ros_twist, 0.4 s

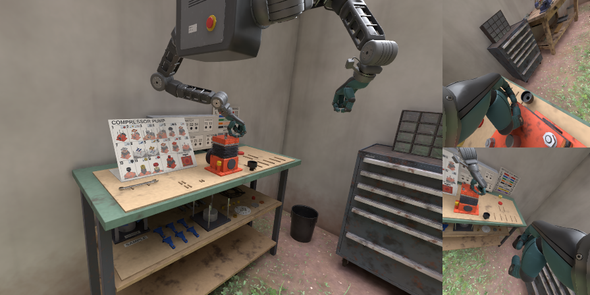R 295 -379 382, 0 1 -100, 65 76 0, 7, tips 17 31 106, 18 62 107, 7 44 74, -10 40 66. L 264 110 199, 0 0 -100, -89 45 0, 2, tips 18 -34 106, 19 -59 108, 7 -43 65, -10 -41 57. Base. Camera -588 -672 425, 67 70 -24, 73 -68 6

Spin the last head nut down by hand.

right_twist: {linear: {x: 0.000, y: 0.000, z: 0.000}, angular: {x: 0.00, y: 0.00, z: 0.00}}
right_gripper: {position: 0.006}
right_thumb: {thumb_x: 0.000, thumb_y: 0.000, thumb_z: 0.000}
right_index: {index_x: 0.000, index_y: 0.000, index_z: 0.000}
right_middle: {middle_x: 0.000, middle_y: 0.000, middle_z: 0.000}
right_ring: {ring_x: 0.000, ring_y: 0.000, ring_z: 0.000}
left_twist: {linear: {x: -0.003, y: 0.000, z: -0.001}, angular: {x: 0.00, y: 0.02, z: -1.71}}
left_gripper: {position: 0.000}
left_thumb: {thumb_x: 0.000, thumb_y: 0.000, thumb_z: 0.000}
left_index: {index_x: 0.000, index_y: 0.000, index_z: 0.000}
left_middle: {middle_x: 0.000, middle_y: -0.003, middle_z: -0.004}
left_ring: {ring_x: 0.000, ring_y: 0.000, ring_z: 0.000}
cmd_vel: {linear: {x: 0.000, y: 0.000}, angular: {z: 0.000}}
